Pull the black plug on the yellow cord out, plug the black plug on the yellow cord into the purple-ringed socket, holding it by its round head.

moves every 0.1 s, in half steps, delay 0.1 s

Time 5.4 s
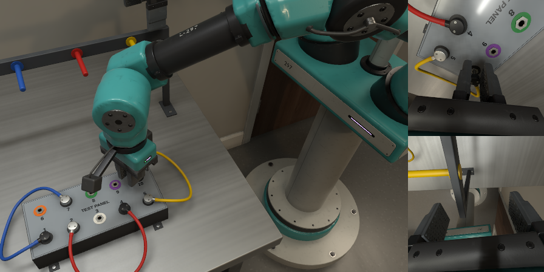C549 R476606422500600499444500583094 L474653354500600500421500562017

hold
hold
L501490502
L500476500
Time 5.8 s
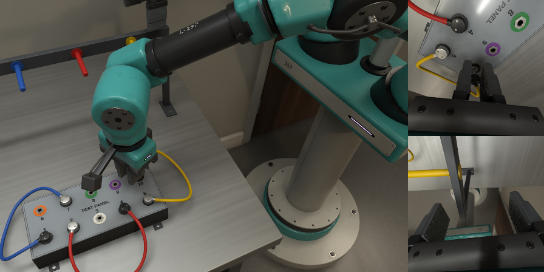C549 R476606422500600499444500583094 L474652354500600500421500561017

L493466498
L483468492
L464478483
L449496475
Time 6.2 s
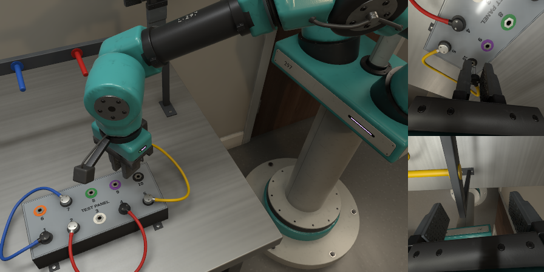C549 R476606422500600499444500583094 L471645353499600500421500561017

L457510479
L473516487
L490512495
L497504497500500500500
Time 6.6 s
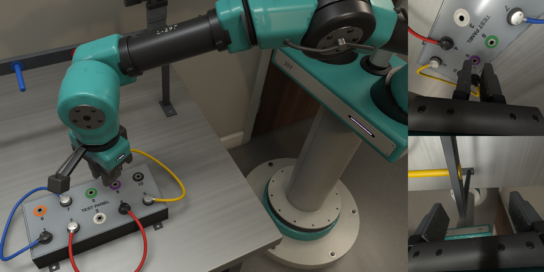C549 R476606422500600499444500583094 L463647349500600500421500561017

hold
hold
L501508502
L500516500
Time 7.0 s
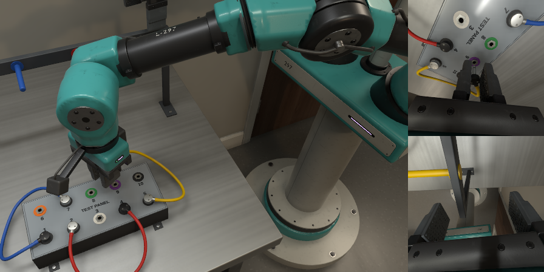C549 R476606422500600499444500583094 L463647349500600500421500561017

L500520500
L500520500
L500520500
L500520500
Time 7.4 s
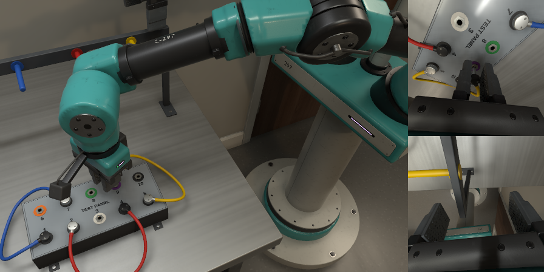C549 R476606422500600499444500583094 L463651349500600500421500561017

L500516500
L500518500
L500518500
L500512500500498500500
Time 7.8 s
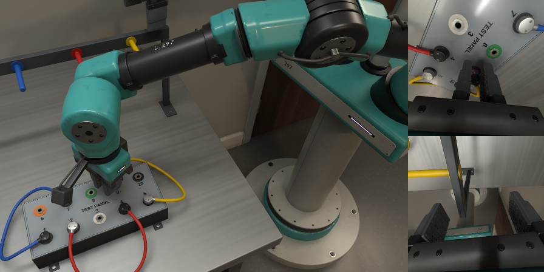C549 R476606422500600499444500583094 L463654349500600500421500561017

L502512499500488500500
L502512499500478500500
L504514499500470500500
L504514499500466500500
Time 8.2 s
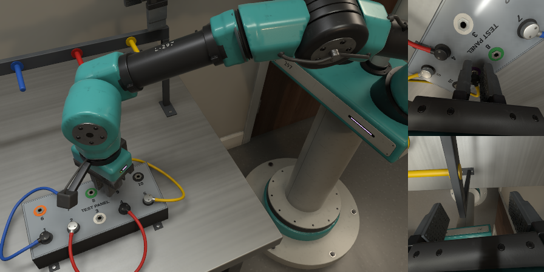C549 R476606422500600499444500583094 L463655349500600500416500554017

L504514499500462500500
L504514499500462500500
L504514499498462501500
L504512501498466501500
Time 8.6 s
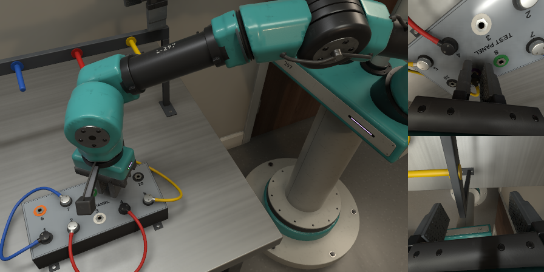C549 R476606422500600499444500583094 L464656348500600501404500527017

L502514501500480500500
L500516500500492500500
L500516500
L500516500
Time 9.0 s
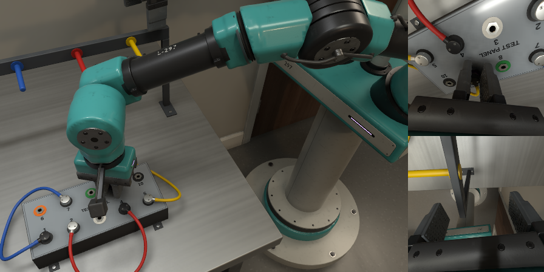C549 R476606422500600499444500583094 L465657348500600500401500514017

L500516500
L498516501
L498516501
hold
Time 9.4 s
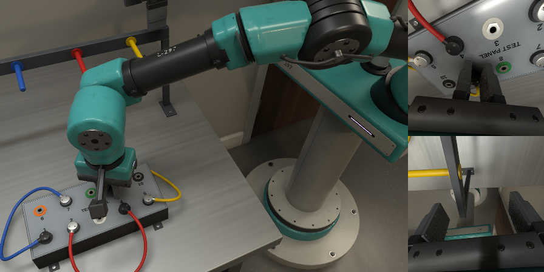C549 R476606422500600499444500583094 L465657348500600501401500514017

L500516500
hold
hold
L500512500
L500508500
L500502500
L501498502
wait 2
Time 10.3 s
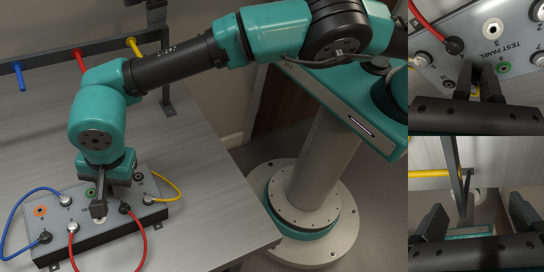C549 R476606422500600499444500583094 L465657348500600500401500514017

L500500500
hold
hold
hold
L500500500500500500511
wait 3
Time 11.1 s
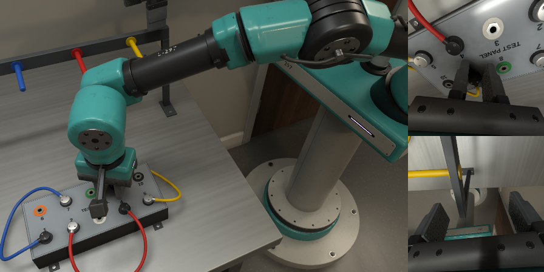C549 R476606422500600499444500583094 L465657348500600500401500514028

L500494500
L500480500
L501462502500500500532
L503444503
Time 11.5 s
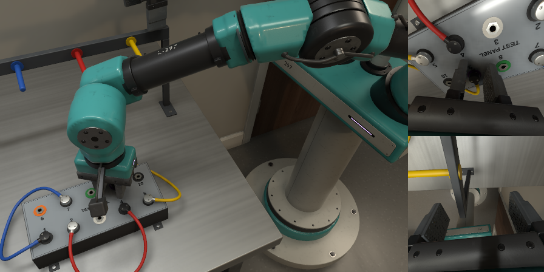C549 R476606422500600499444500583094 L465656348500600500401500514028

L507436504
L516432504
L521444507
L519458507
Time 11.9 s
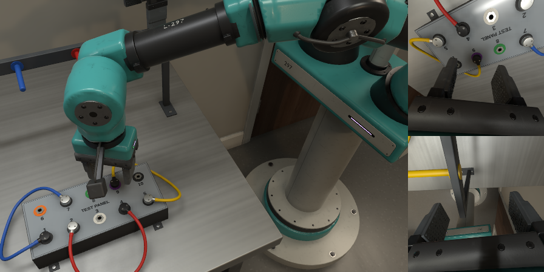C549 R476606422500600499444500583094 L466644349500600500401500514055

L514474504
L507488502
hold
hold
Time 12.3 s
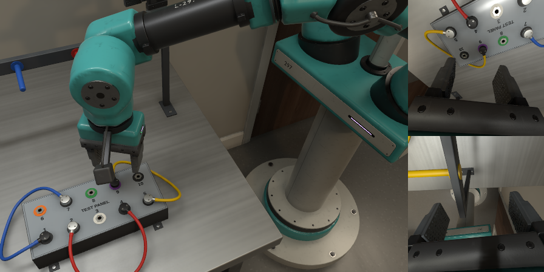C549 R476606422500600499444500583094 L470636350500600500401500514060

hold
hold
hold
hold
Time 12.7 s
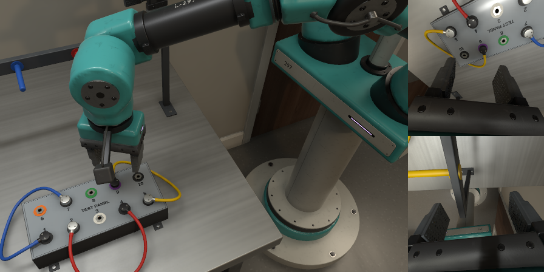C549 R476606422500600499444500583094 L469636350500600500401500514060

hold
hold
hold
hold
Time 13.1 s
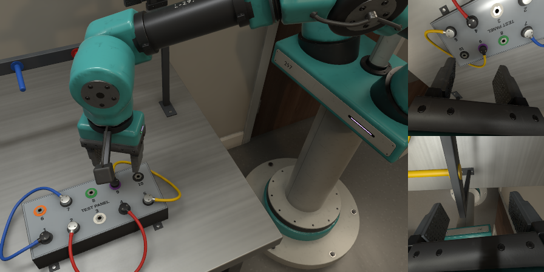C549 R476606422500600499444500583094 L469636350500600500401500514060

done
